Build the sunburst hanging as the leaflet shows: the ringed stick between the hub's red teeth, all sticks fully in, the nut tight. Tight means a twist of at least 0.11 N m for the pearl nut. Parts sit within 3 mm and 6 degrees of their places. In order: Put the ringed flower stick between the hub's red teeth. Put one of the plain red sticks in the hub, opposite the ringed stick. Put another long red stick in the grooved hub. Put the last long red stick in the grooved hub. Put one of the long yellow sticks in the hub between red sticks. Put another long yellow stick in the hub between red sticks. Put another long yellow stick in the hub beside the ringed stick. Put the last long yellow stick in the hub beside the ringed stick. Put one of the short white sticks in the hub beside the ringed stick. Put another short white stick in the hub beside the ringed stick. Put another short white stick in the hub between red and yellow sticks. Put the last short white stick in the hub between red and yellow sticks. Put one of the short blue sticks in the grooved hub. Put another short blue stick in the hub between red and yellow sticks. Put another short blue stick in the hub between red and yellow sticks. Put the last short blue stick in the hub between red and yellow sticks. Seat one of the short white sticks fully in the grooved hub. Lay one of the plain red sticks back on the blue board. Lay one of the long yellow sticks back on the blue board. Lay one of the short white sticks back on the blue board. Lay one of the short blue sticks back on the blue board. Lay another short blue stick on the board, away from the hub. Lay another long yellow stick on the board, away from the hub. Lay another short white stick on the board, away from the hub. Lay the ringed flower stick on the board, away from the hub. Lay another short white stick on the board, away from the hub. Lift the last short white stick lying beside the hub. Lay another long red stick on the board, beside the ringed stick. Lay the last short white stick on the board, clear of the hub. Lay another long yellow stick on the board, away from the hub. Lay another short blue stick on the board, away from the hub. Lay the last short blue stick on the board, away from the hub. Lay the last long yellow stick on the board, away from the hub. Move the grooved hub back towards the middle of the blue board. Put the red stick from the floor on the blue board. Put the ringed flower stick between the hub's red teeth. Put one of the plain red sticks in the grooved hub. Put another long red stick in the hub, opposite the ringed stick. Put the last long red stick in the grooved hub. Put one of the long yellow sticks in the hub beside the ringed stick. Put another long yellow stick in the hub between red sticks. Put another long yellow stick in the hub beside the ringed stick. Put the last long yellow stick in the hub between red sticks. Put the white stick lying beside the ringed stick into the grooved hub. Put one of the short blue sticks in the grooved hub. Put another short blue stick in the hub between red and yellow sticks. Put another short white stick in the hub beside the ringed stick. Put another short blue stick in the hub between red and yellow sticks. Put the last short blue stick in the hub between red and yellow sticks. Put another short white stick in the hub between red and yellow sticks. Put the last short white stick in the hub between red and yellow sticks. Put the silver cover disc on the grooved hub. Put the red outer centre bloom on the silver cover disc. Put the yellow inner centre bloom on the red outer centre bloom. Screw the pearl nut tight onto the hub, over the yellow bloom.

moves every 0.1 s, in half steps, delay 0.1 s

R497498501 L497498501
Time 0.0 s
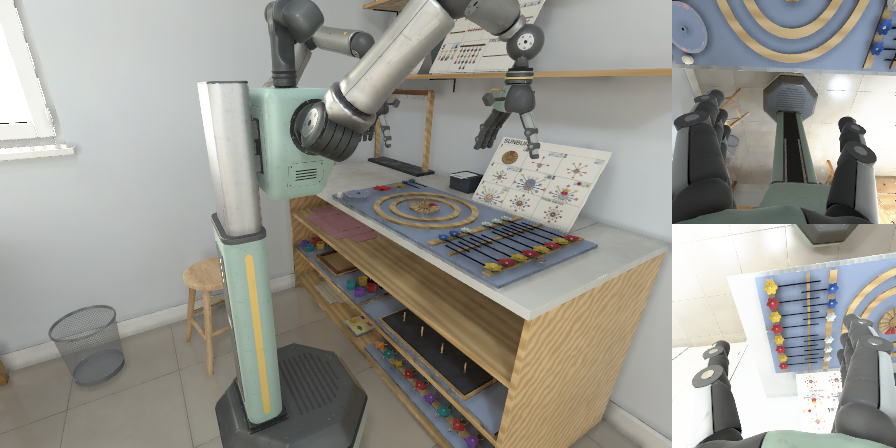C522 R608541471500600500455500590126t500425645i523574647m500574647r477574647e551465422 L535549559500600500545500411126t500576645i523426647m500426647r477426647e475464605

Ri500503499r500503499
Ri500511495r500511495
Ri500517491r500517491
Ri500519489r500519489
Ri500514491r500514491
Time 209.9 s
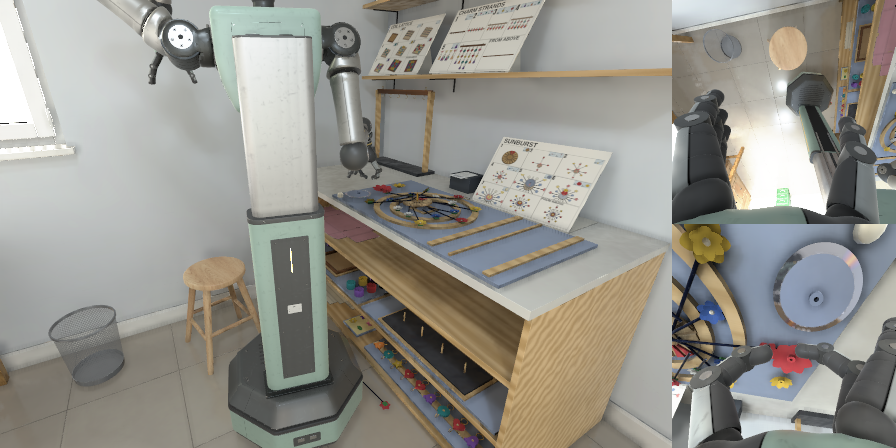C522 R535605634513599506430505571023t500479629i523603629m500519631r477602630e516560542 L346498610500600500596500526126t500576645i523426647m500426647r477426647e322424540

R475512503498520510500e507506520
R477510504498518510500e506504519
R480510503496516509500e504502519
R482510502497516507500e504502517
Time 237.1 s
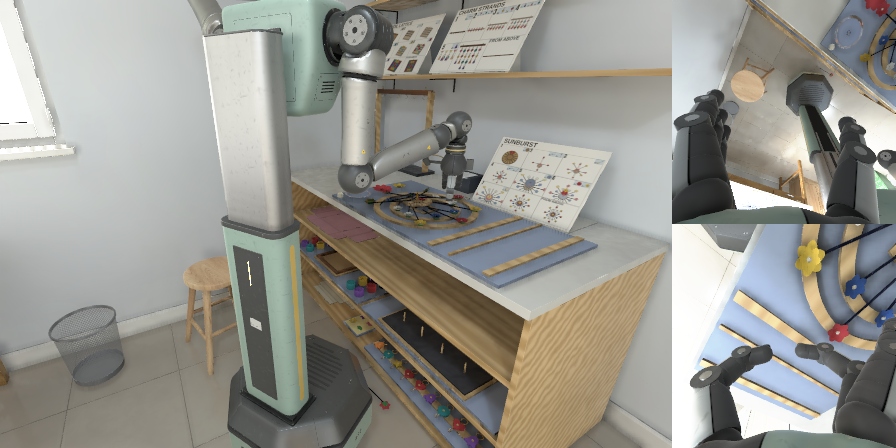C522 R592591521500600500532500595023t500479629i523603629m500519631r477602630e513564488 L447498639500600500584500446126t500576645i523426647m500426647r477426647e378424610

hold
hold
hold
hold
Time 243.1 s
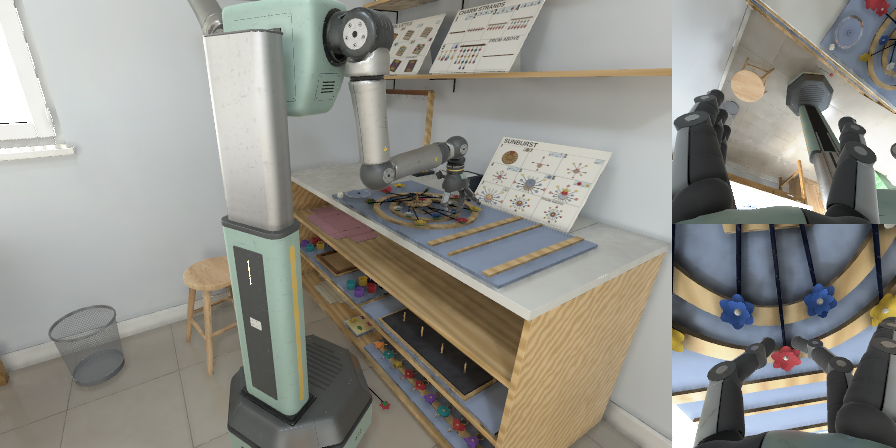C522 R608613552510599506587488547017t500481644i523601630m500516646r477600631e529563494 L447498639500600500584500446126t500576645i523426647m500426647r477426647e378424610

hold
hold
hold
hold
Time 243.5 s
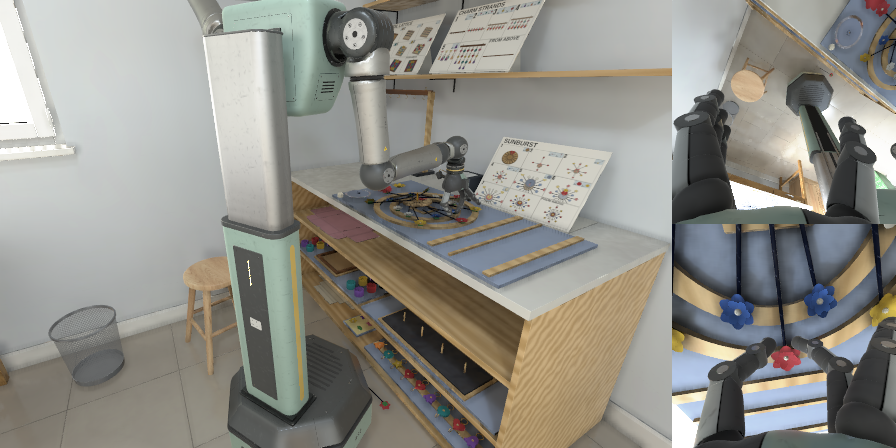C522 R608613552510599506587488547017t500482644i523601630m500516646r477600631e529563494 L447498639500600500584500446126t500576645i523426647m500426647r477426647e378424610

hold
hold
hold
hold
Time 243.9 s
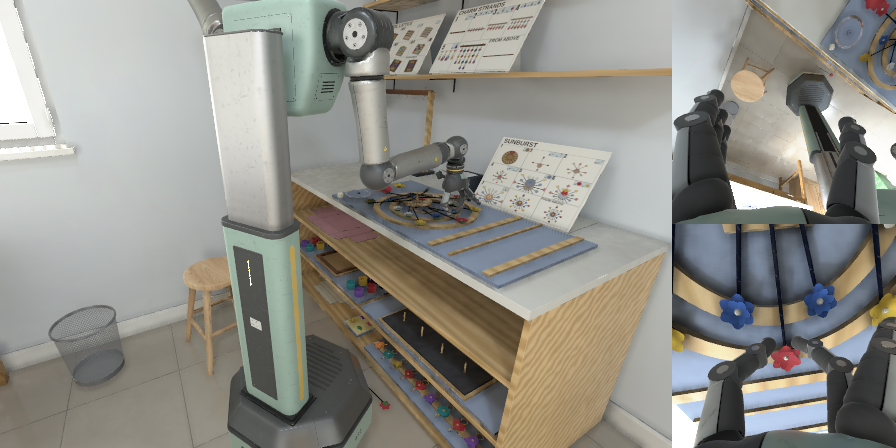C522 R608613552510599506587488547017t500482644i523601630m500516646r477600631e529563494 L447498639500600500584500446126t500576645i523426647m500426647r477426647e378424610

hold
hold
hold
hold
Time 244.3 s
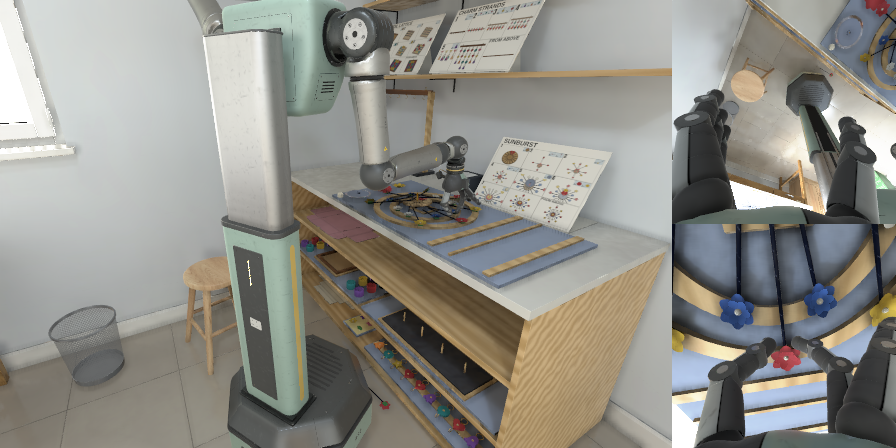C522 R608613552510599506587488547017t500482644i523601630m500516646r477600631e529563494 L447498639500600500584500446126t500576645i523426647m500426647r477426647e378424609

hold
hold
hold
hold
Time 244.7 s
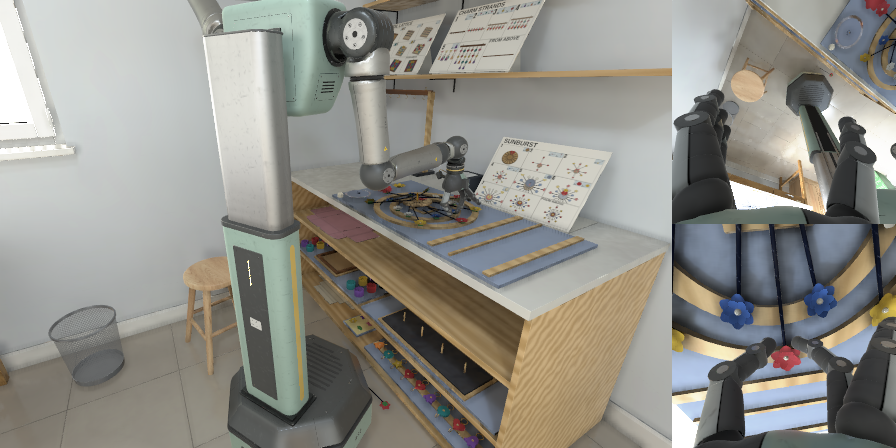C522 R608613552510599506587488547017t500482644i523601630m500516646r477600631e529563494 L447498639500600500584500446126t500576645i523426647m500426647r477426647e378424609

R500512500500498500500m500499500r500502498
R503526501t500504500m500496500
R502526499
R500520500m500496500
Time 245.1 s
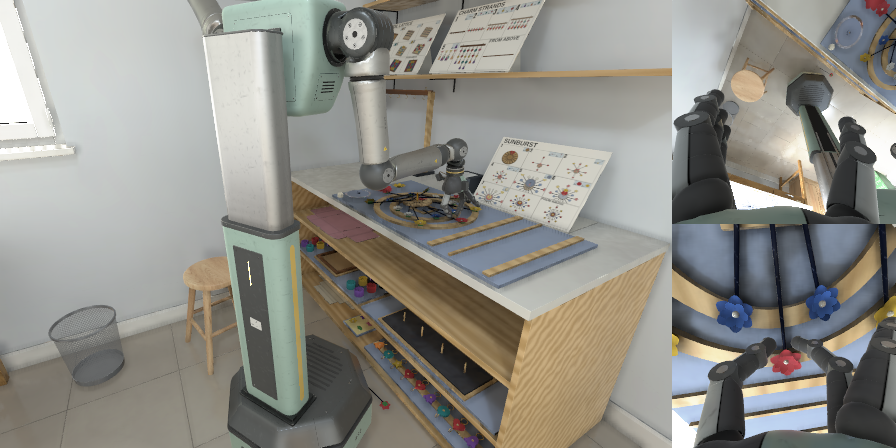C522 R608616552510599505587489548014t500483644i523601630m500515646r477600632e529563495 L446498639500600500584500446126t500576645i523426647m500426647r477426647e378424610

R499510498500498500500t500504500m500496500r500503497
R499502498t500504500m500496500
Rm500496500
Rt500504500m500495500
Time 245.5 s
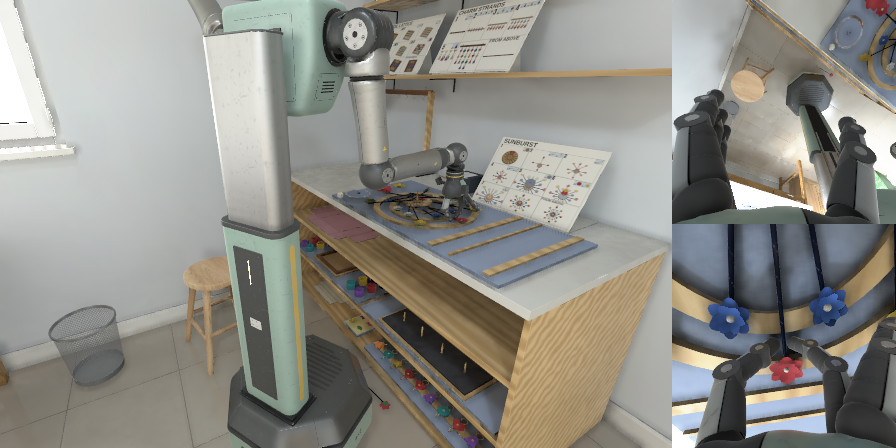C522 R608618552510599505587489549004t500488644i523601630m500510646r477599632e529563495 L447498639500600500584500446126t500576645i523426647m500426647r477426647e378424610

Rt500504500m500495500
Rt500499500m500499499
Rt500503499i500500499m500494497r500502498
Rt500505497i500496503m500490495r500499501
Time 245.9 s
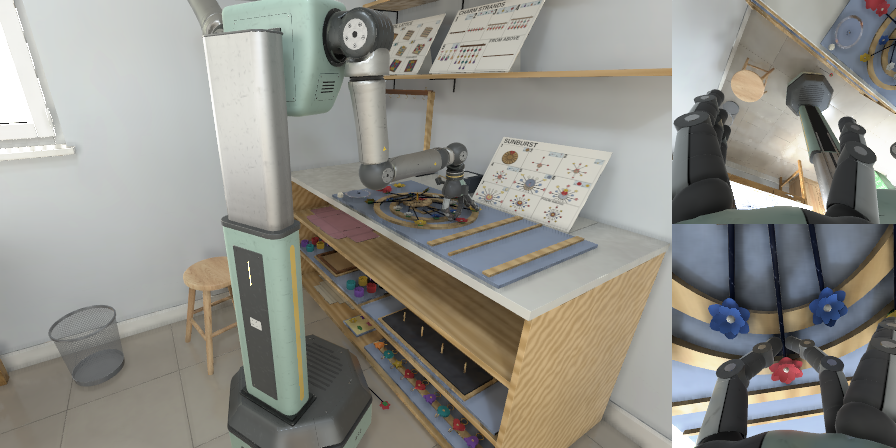C522 R608618552510599505587489549002t500488645i523601630m500509647r477599632e529563495 L447498639500600500584500446126t500576645i523426647m500426647r477426647e378424610

Ri500493506m500491496r500495504
Rt500506497i500493505r500494505
Rt500506498i500495503r500494505
Ri500496502r500495504
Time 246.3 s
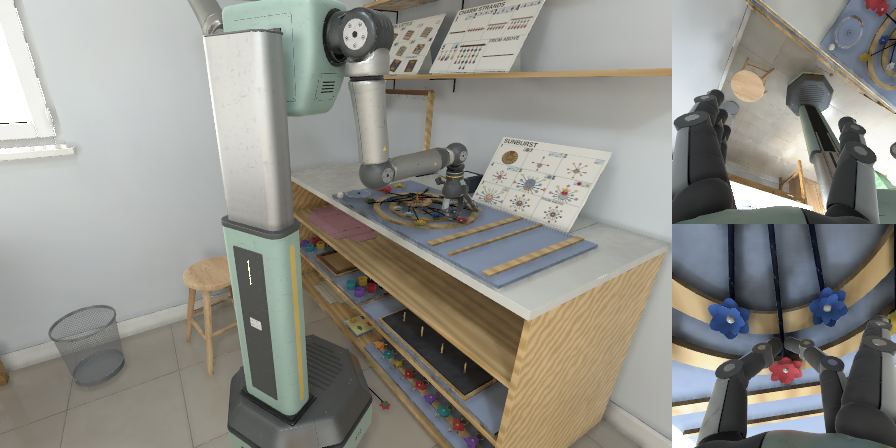C522 R608618552510599505587489549000t500489644i523592638m500507646r477594636e529563495 L447498639500600500584500446126t500576645i523426647m500426647r477426647e378424610

Ri500494504
Ri500493504
hold
hold
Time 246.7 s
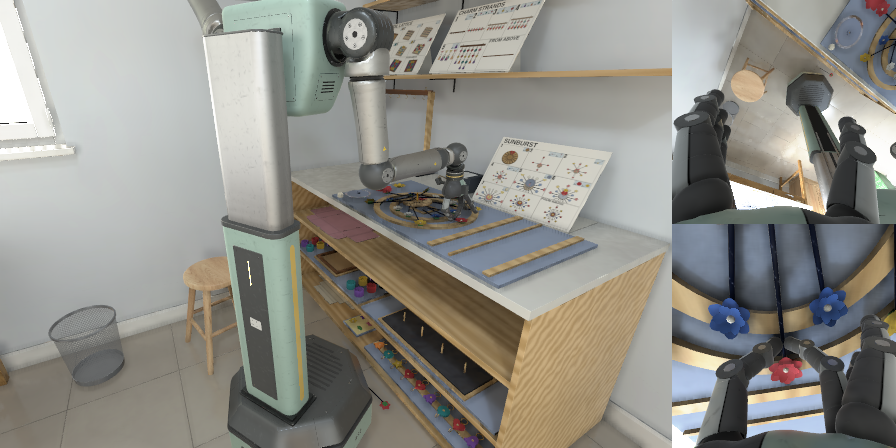C522 R608618552510599505587489549000t500489644i523585642m500507646r477589640e529563495 L447498639500600500584500446126t500576645i523426647m500426647r477426647e378424609

Ri500496502r500500499
Ri500496502
hold
hold
